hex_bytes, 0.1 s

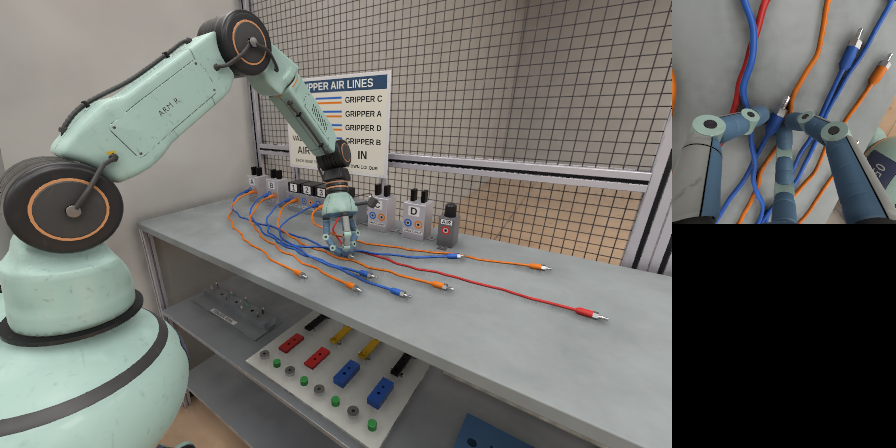R 14 345 748, 9 91 -40, -68 -24 -69, 14, tips 0 -26 147, 8 5 147, -8 5 146. Base. Camera 366, -1 34 94, 100 2 0

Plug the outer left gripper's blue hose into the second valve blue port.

7E97FD80C8AB80883FE53800800800800800800800800800800800800
